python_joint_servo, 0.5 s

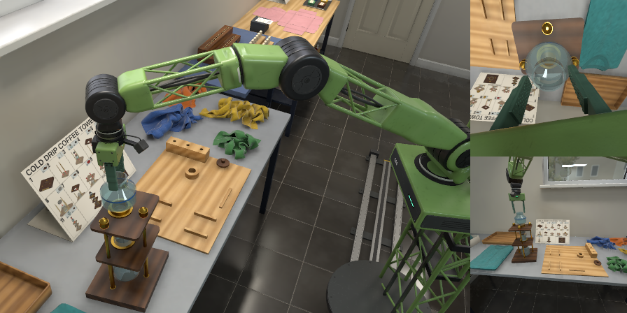R joints -18 61 43 1 78 15, 1078 342 430, -3 0 -100, -6 100 0, 64. Torso joints 816. Base. Camera 799 1137 1189, -2 -78 -63, -99 -6 10
arm.servo_j([-0.321, 1.057, 0.750, 0.014, 1.366, 0.261])
arm.gripper.move(0.064)
torso.move(0.816)
base.move(0.000, 0.000, 0.000)

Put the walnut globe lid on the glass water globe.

arm.servo_j([-0.281, 0.958, 0.902, 0.013, 1.311, 0.267])
arm.gripper.move(0.034)
